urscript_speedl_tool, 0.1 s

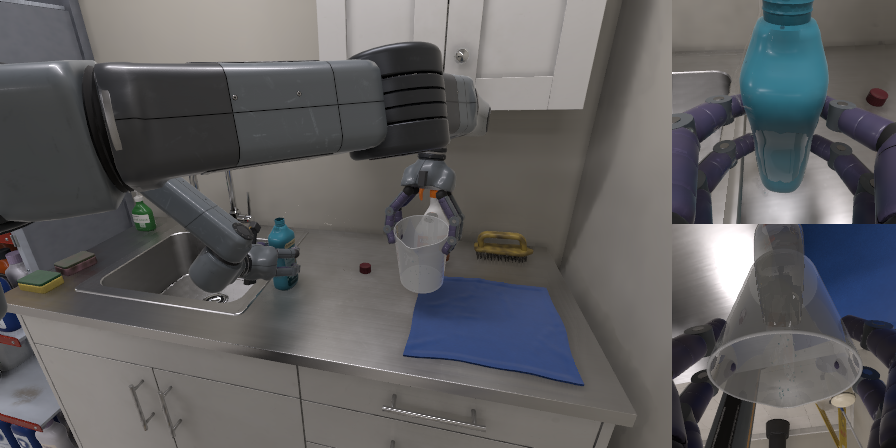R 177 363 735, -12 97 -21, 87 0 -49, 101, tips 22 -60 176, 22 60 176, -22 61 176, -22 -60 176. L -161 459 859, 36 38 85, 92 0 -39, 47, tips 22 33 175, 22 -33 175, -22 -34 175, -22 33 175. Camera 548, -2 40 92, 100 4 0

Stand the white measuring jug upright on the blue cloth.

speedl(in_tool([-0.050, 0.185, 0.076, -0.13, -0.44, -0.49]), a=5) # right
rq_move(111) # right
set_thumb([0.000, 0.000, 0.000]) # right
set_index([0.000, 0.000, 0.000]) # right
set_middle([0.000, 0.000, 0.000]) # right
set_ring([0.000, 0.000, 0.000]) # right
speedl(in_tool([0.000, 0.000, 0.000, 0.00, 0.00, 0.00]), a=5) # left
rq_move(201) # left
set_thumb([0.000, 0.000, 0.000]) # left
set_index([0.000, 0.000, 0.000]) # left
set_middle([0.000, 0.000, 0.000]) # left
set_ring([0.000, 0.000, 0.000]) # left
